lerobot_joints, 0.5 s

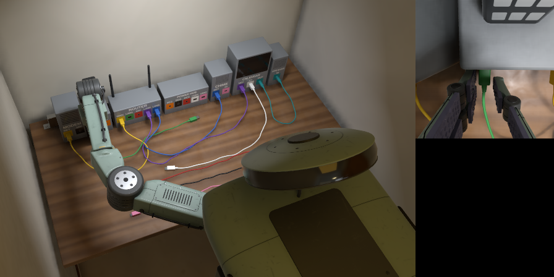R joints -63 97 91 68 -96 -82 -5, 826 304 860, 18 0 -98, 0 -100 0, 22. Torso joints 621. Base. Camera -213 396 2123, 54 -28 -79, -39 -92 6
{"j1.pos": -62.6, "j2.pos": 97.4, "j3.pos": 90.8, "j4.pos": 67.7, "j5.pos": -96.0, "j6.pos": -82.0, "j7.pos": -5.3, "grip.pos": 18, "t1.pos": 620.7, "forward.pos": 0.0, "left.pos": 0.0, "turn_left.pos": 0.0}

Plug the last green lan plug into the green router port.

{"j1.pos": -63.8, "j2.pos": 99.4, "j3.pos": 90.3, "j4.pos": 70.1, "j5.pos": -97.9, "j6.pos": -82.8, "j7.pos": -4.7, "grip.pos": 18, "t1.pos": 619.9, "forward.pos": 0.1, "left.pos": 0.0, "turn_left.pos": 0.0}
